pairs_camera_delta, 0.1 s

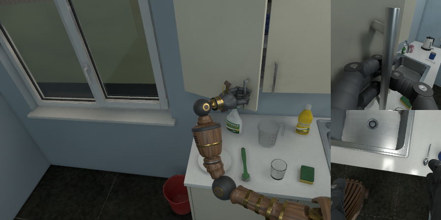R 1188 220 973, 22 42 88, 97 -17 -16, 126, tips 0 -75 145, 23 74 147, 0 74 147, -23 74 147. L 367 -68 1172, 91 -25 32, 40 54 -74, 0, tips 0 1 140, 23 7 139, 0 -10 147, -23 4 142. Camera 2221, -15 -75 -64

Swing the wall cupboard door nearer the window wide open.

R: position x=-1 y=+0 z=+0 rotation rx=+0.0 ry=+0.1 rz=-0.1 | L: position x=-33 y=+24 z=-20 rotation rx=+0.6 ry=+3.0 rz=+2.6 thumb thumb_x=+0 thumb_y=-17 thumb_z=-11 index index_x=+0 index_y=+0 index_z=+0 middle middle_x=+0 middle_y=+18 middle_z=-8 ring ring_x=+0 ring_y=+4 ring_z=-3
